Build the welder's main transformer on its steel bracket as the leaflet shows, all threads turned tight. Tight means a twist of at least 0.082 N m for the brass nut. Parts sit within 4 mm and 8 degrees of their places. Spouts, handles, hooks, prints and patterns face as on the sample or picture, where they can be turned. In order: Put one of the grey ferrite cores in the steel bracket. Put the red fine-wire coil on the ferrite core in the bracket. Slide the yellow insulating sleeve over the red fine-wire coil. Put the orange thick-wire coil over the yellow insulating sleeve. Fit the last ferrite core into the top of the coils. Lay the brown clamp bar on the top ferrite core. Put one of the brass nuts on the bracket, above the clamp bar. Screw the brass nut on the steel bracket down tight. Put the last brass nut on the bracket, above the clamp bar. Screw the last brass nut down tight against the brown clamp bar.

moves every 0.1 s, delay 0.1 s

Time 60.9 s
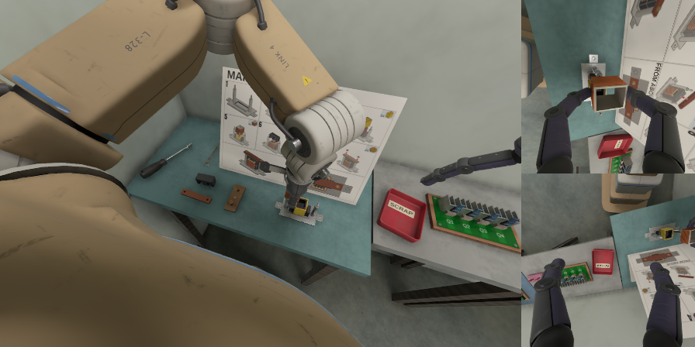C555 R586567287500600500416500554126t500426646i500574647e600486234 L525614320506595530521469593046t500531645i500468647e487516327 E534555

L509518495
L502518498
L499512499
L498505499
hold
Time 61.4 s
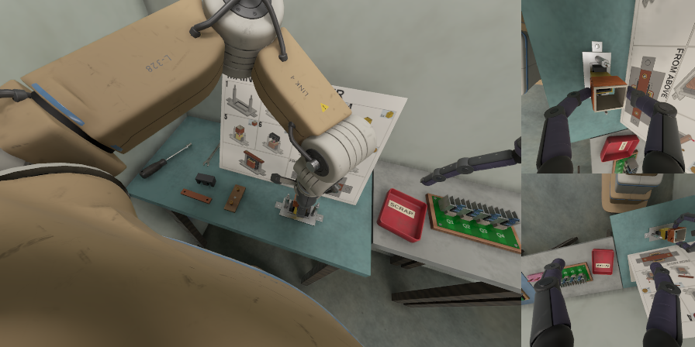C555 R586567287500600500416500554126t500426646i500574647e600486233 L529622318507595529521470593046t500531645i500468647e493523324 E534555

hold
L499498500
hold
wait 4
L501501500499500501500
L503504500498500501500
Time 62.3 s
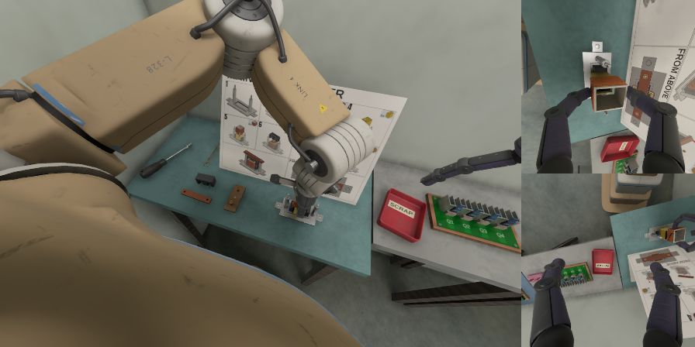C555 R586567287500600500416500554126t500426646i500574647e600486234 L529622318507595529521470593046t500531645i500468647e493523325 E534555

L502505500
L500505500499501500500
L499505499499501500500
L499505499
L499508499
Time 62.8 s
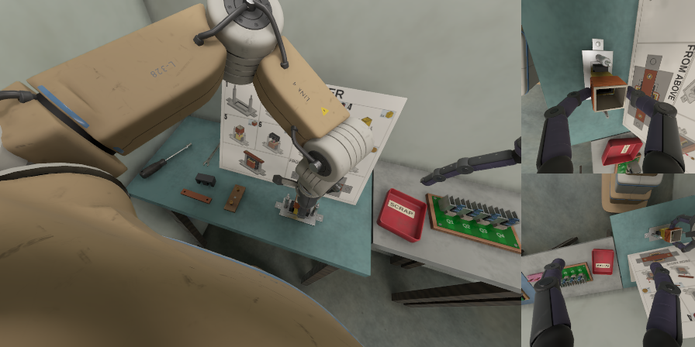C555 R586567287500600500416500554126t500426646i500574647e600486233 L530625318506596527523472593046t500531645i500468647e493525325 E534555

L499511499
L499514499
L499514500
L499514500
L499511499
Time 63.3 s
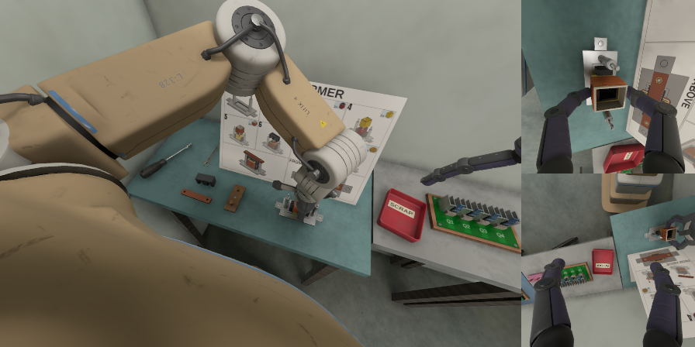C555 R586567287500600500416500554126t500426646i500574647e600486233 L530632318506596527523473594046t500531645i500468647e494531325 E534555

L498508499
L498505499
L499502499
hold
hold
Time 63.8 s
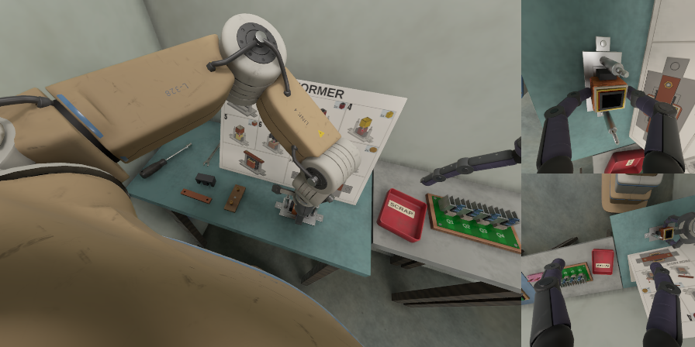C555 R586567287500600500416500554126t500426646i500574647e600486234 L530636318506596527523472593046t500531645i500468647e494534324 E534555

L499500499t500489498i500519495
Lt500496500i500507499
Lt500501500i500499500
Lt500503500i500497500
Lt500504499i500495500
Lt500505500i500495500
